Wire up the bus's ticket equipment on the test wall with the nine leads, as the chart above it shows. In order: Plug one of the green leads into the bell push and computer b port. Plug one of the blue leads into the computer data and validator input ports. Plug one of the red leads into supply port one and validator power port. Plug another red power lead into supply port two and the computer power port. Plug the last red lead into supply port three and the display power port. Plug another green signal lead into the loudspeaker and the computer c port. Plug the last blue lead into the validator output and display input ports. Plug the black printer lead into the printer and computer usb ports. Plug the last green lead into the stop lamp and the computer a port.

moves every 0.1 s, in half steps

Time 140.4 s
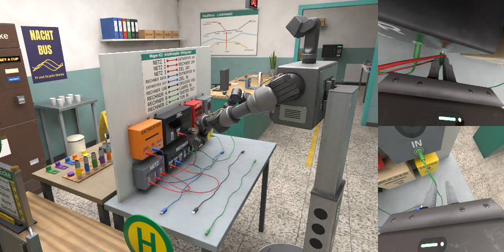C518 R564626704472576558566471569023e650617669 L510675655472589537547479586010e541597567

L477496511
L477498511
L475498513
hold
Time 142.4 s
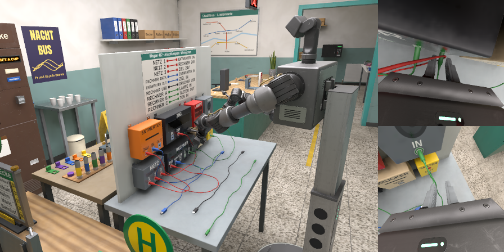C518 R564626704472576558566471569023e650617669 L509673655471588538548479585022e540597567

L526468477500498500500
L543468461
L561476453
L576486445e497540444
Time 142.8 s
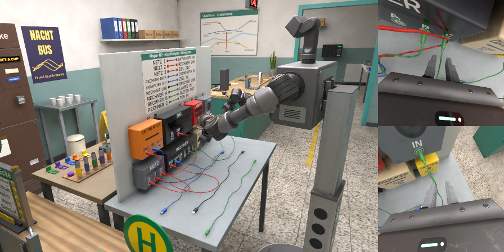C518 R564626704472576558566471569023e650617669 L519668647471588538547478586022e536603556

L585492444499500501500e507542450
L588494444e517546457
L589496443e529550462
L589496440e539552468
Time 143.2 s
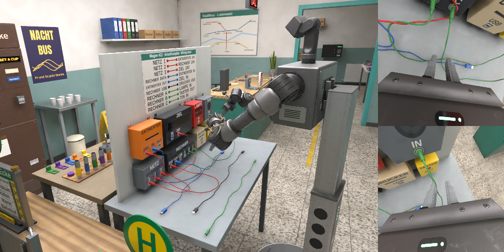C518 R564626705472576558566471569023e650617669 L538666634470588538547479586022e539612546

L586496443
L573496455500500500500e561554483
L553498467501500499500e562548485
L530500481501500499500e542530492
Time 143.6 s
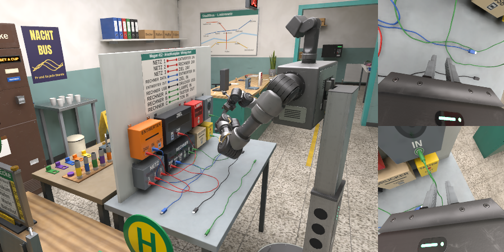C518 R564626704472576558566471569023e650616669 L551665625471587539547478585022e551623541

L510502492
hold
hold
L501500501 B500500502
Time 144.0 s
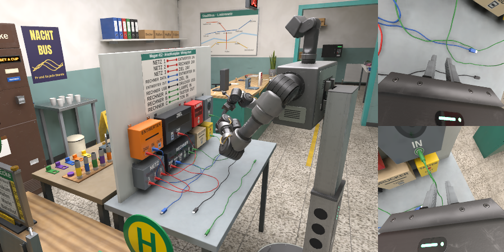C518 R564626704472576558566471569023e650617669 L551665625471587539547478585022e553625541

R503498500 B500500511
L501500501 B500500527
R497500497 L499500499 B500500544
L496500496 B500500557
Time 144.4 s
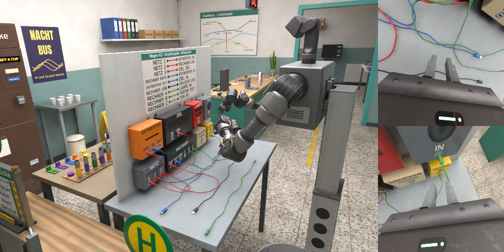C518 R550626696466576555559471575023e642617668 L545665616467587536539478590022e554625534

L497500495 B500500564
R498498496 B500500562
B500500555
B501500541
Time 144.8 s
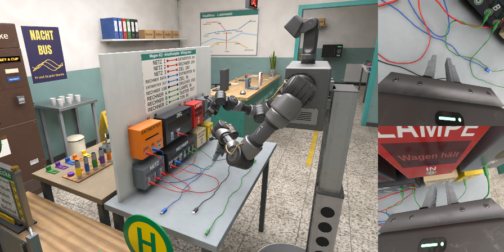C518 R526626674457576549545471584023e620616664 L535665594462587530522478595022e559625516

B501500523
R503502505
R503502505 L500500506
L502500504
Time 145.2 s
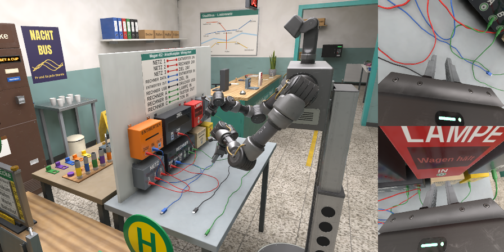C518 R523626672456576548543471586023e616617663 L534665592461587529520478595022e560625512

hold
hold
hold
hold
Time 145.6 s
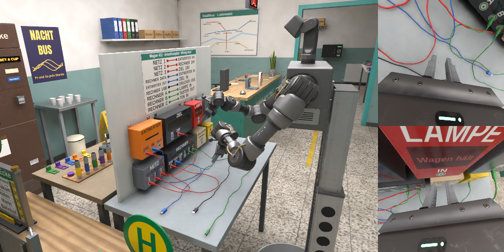C518 R523626672456576548543471586023e616617663 L534665592461587529520478595022e560625512

hold
R516514501497512503506 L489500477500494506506e510510474
R531526498493524505500 L475500450502486510500e511516440
R539534495492530506500 L463500424504480514500e489500410
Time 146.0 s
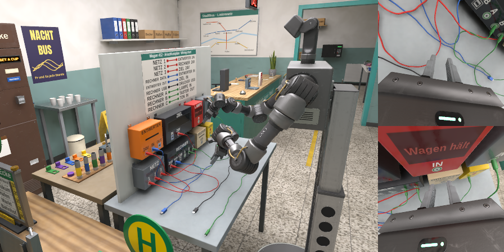C518 R526629672459577550550474582029e618617665 L532666588456586527516478596026e561626507

R542538495490532508500 L454496410504476520500
R544542496490534508500 L448498405502474518500
R542542498490536508500 L443500408501474514500
R544540499490536508500 L439500413499474510500
